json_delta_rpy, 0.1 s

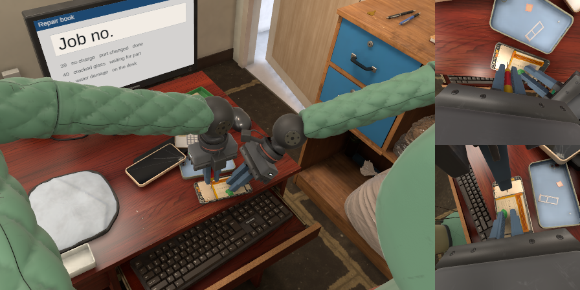R 608 -194 21, 15 66 -74, 97 -22 0, 13. L 629 -140 59, 0 0 -100, -13 -99 0, 13. Base. Camera 95 211 824, 58 -40 -71, -53 -85 4

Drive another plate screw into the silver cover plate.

{"left": {"position": {"x": -0.3, "y": -0.9, "z": -0.4}, "rotation": {"roll": -0.1, "pitch": 0.0, "yaw": 11.8}, "grip": 0.00}}
